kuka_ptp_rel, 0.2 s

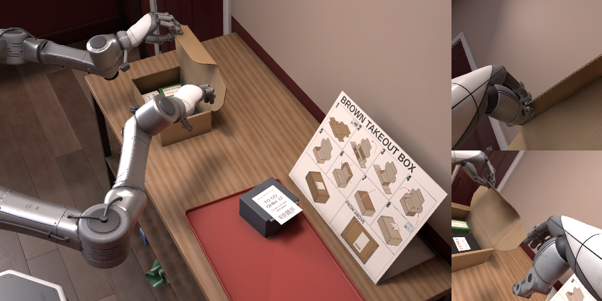R joints 67 59 -64 110 41 -39 50, 738 -107 227, 35 24 -91, 74 52 42, 75, tips 11 5 134, 25 97 136, 7 97 135, -11 97 131. L joints 46 47 -50 94 -37 -48 96, 816 218 260, 89 0 -46, -46 0 -89, 0, tips 18 -46 134, 25 -60 135, 6 -60 137, -12 -60 131. Torso joints 716. Base. Camera 278 -1297 1333, 30 65 -70, 90 -43 -1

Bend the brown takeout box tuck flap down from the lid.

R: PTP_REL {A1 -0.09, A2 -0.04, A3 0.00, A4 0.01, A5 -0.13, A6 0.00, A7 0.04}
R: GRIP(75.7)
L: PTP_REL {A1 -3.43, A2 -3.10, A3 1.94, A4 -7.45, A5 -21.52, A6 1.91, A7 15.85}
L: GRIP(0.3)
L: SET_ring({ring_x -0.1, ring_y -1.7, ring_z 0.9})
SET_torso({t1 0.8})
